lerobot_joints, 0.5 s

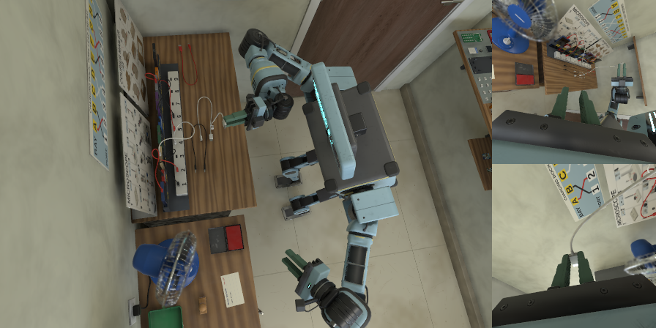R joints 133 40 -72 134 15 -86 2, 521 -104 449, 96 19 19, 15 25 -96, 15. L joints 108 65 -15 99 121 -99 -140, 430 345 430, 39 -75 -53, -35 -66 67, 22. Torso joints 356. Base. Camera 669 304 1436, -17 -25 -95, -97 22 11
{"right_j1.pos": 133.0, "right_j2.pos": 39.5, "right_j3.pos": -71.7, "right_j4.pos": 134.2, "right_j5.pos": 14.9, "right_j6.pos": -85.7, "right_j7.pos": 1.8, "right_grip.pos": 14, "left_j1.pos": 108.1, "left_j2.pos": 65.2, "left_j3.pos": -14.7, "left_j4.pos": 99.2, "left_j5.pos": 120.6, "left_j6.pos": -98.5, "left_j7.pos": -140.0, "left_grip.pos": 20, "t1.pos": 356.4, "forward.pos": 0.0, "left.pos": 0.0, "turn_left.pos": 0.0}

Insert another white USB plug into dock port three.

{"right_j1.pos": 132.8, "right_j2.pos": 33.8, "right_j3.pos": -74.0, "right_j4.pos": 132.1, "right_j5.pos": 12.0, "right_j6.pos": -88.9, "right_j7.pos": 3.1, "right_grip.pos": 0, "left_j1.pos": 107.6, "left_j2.pos": 65.4, "left_j3.pos": -14.6, "left_j4.pos": 99.3, "left_j5.pos": 120.6, "left_j6.pos": -98.3, "left_j7.pos": -140.2, "left_grip.pos": 20, "t1.pos": 357.6, "forward.pos": 0.0, "left.pos": 0.0, "turn_left.pos": 0.0}
